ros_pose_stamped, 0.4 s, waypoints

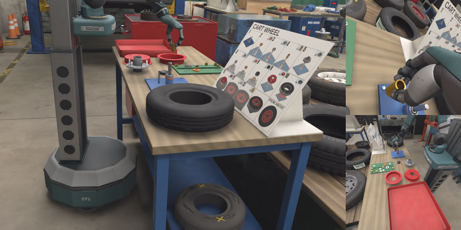R 464 -204 975, 1 0 -100, 87 -49 0, 16, tips 14 29 124, 24 59 126, 6 60 125. Base. Camera 303 -1786 1261, 10 92 -39, 100 -9 5
pose: {position: {x: 0.4637, y: -0.2045, z: 0.9753}, orientation: {x: -0.863, y: -0.505, z: -0.003, w: 0.000}}
gripper: {position: 0.0156}
thumb: {thumb_x: 0.0144, thumb_y: 0.0288, thumb_z: 0.1243}
index: {index_x: 0.0243, index_y: 0.0585, index_z: 0.1260}
middle: {middle_x: 0.0061, middle_y: 0.0602, middle_z: 0.1250}
base: {forward: 0.0000, left: 0.0000, turn_left: 0.000}

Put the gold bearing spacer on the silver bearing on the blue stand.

pose: {position: {x: 0.4337, y: -0.3440, z: 0.9734}, orientation: {x: -0.921, y: -0.388, z: 0.001, w: -0.003}}
gripper: {position: 0.0006}
thumb: {thumb_x: 0.0163, thumb_y: 0.0421, thumb_z: 0.1208}
index: {index_x: 0.0224, index_y: 0.0503, index_z: 0.1231}
middle: {middle_x: 0.0058, middle_y: 0.0552, middle_z: 0.1229}
